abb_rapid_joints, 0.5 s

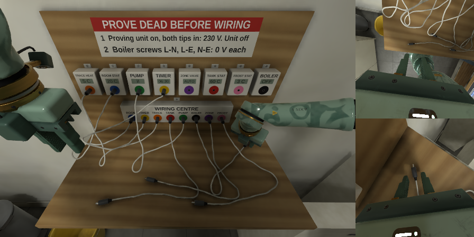R joints 103 38 -118 95 -138 84 -96, 563 -278 136, 32 -29 -90, -68 -73 0, 32. L joints 139 57 -104 132 148 -106 101, 345 214 367, 13 -3 -99, -9 -100 2, 30. Torso joints 345. Base. Head 0 39. Camera 149 0 593, 78 0 -63, 0 -100 0
T_ROB_R: MoveAbsJ [103.2,38.3,-118.4,95.2,-138.0,84.4,-96.4], vmax, fine, tool0;
T_ROB_R: g_MoveTo 32.3;
T_ROB_L: MoveAbsJ [139.0,57.0,-104.2,132.1,148.4,-105.9,100.9], vmax, fine, tool0;
T_ROB_L: g_MoveTo 30.4;
Set_torso [345.4];
Set_base [0.0,0.0,0.0];
Set_head [-0.1,39.0];

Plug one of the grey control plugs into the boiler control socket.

T_ROB_R: MoveAbsJ [100.0,37.4,-118.3,91.4,-138.4,81.4,-96.2], vmax, fine, tool0;
T_ROB_R: g_MoveTo 27.3;
T_ROB_L: MoveAbsJ [139.0,57.0,-104.2,132.1,148.3,-105.8,100.9], vmax, fine, tool0;
Set_base [0.1,0.0,0.0];
Set_head [0.1,39.0];
